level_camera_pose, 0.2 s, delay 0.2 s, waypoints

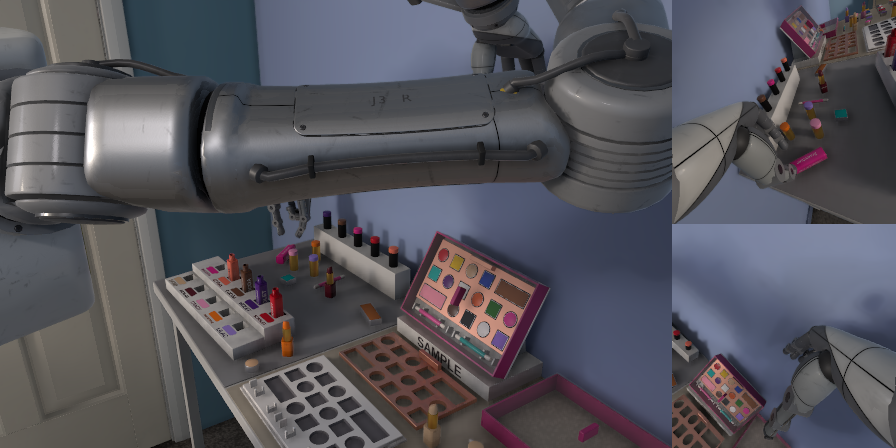R 215 191 807, 0 100 0, 71 0 71, 104, tips 9 -10 133, 25 112 135, 7 113 135, -11 113 131. L -121 554 1267, -5 98 -16, -94 1 35, 15, tips 15 -29 134, 17 -73 135, 7 -47 80, -11 -43 71. Camera 614, -1 39 92, 100 3 0
R554548452500600500571500571104t500500500i500500500m500500500r500500500 L470639567495598484406501535015t500500500i500500500m500500500r500500500

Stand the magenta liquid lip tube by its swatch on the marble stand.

L469641567494599484406500535015r500500499
